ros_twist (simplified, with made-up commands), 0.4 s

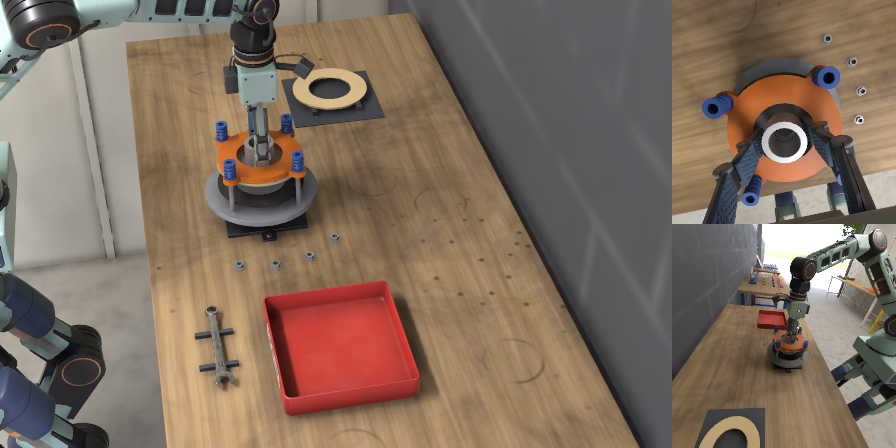R 528 0 128, -1 1 -100, 1 -100 -1, 64. Base. Camera 363 -1563 1231, 14 76 -63, 98 -19 -1

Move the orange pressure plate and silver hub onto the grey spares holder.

twist: {linear: {x: 0.000, y: -0.001, z: 0.087}, angular: {x: 0.00, y: 0.00, z: 0.00}}
gripper: {position: 0.089}
cmd_vel: {linear: {x: 0.000, y: 0.000}, angular: {z: 0.000}}
